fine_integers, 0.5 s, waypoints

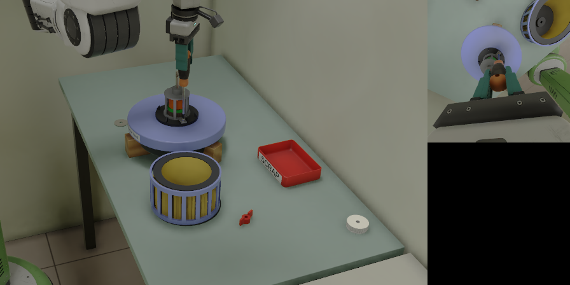R 352 449 286, -1 0 -100, -4 -100 0, 30. Base. Camera 760 -981 998, -18 82 -54, 97 24 3
35249,44878,28615,-31405,655,170,3049,0,0,0

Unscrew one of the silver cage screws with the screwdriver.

35053,44697,28681,-26033,17464,142,2104,27,-4,-1
